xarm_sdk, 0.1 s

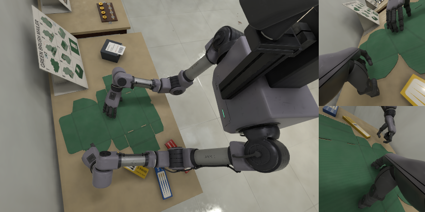R 517 -136 795, -2 5 -100, 40 91 4, 96, tips 16 -13 122, 26 104 125, 5 108 126, -16 107 122, -40 102 103. L 611 135 816, 4 -6 -100, -59 80 -7, 25, tips 15 -19 108, 23 -74 109, 5 -44 75, -11 -40 66, -27 -38 59. Base. Camera 445 242 1718, -19 -38 -91, -98 9 17
right.set_servo_cartesian([517.4, -135.8, 794.9, 177.6, -2.2, 156.4])
right.set_gripper_position(850)
right.move_thumb(16.0, -13.4, 122.3)
right.move_index(25.8, 104.0, 124.9)
right.move_middle(5.0, 107.5, 125.5)
right.move_ring(-16.2, 106.9, 122.1)
right.move_little(-39.7, 102.1, 103.1)
left.set_servo_cartesian([610.5, 134.6, 815.9, -175.9, -0.1, -143.5])
left.set_gripper_position(217)
left.move_thumb(15.4, -19.1, 108.3)
left.move_index(23.3, -73.6, 109.4)
left.move_middle(5.0, -43.5, 74.6)
left.move_ring(-11.3, -40.1, 66.5)
left.move_little(-27.0, -37.5, 59.1)
base.move(0.0, 0.0, 0.0)

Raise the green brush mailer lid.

right.set_servo_cartesian([514.4, -135.8, 782.6, 178.4, -2.9, 156.4])
right.set_gripper_position(790)
right.move_thumb(11.1, -6.4, 123.5)
right.move_index(25.5, 106.0, 124.7)
right.move_middle(5.0, 105.7, 127.2)
right.move_ring(-16.5, 106.8, 122.1)
right.move_little(-39.9, 101.6, 103.7)
left.set_servo_cartesian([609.5, 134.7, 815.9, -175.9, -0.1, -144.0])
left.set_gripper_position(211)
left.move_thumb(15.4, -19.3, 108.2)
left.move_index(23.3, -73.8, 109.5)
left.move_middle(5.0, -43.6, 74.9)
left.move_ring(-11.3, -40.1, 66.7)
left.move_little(-27.0, -37.5, 59.0)
base.move(0.0, -0.1, 0.0)
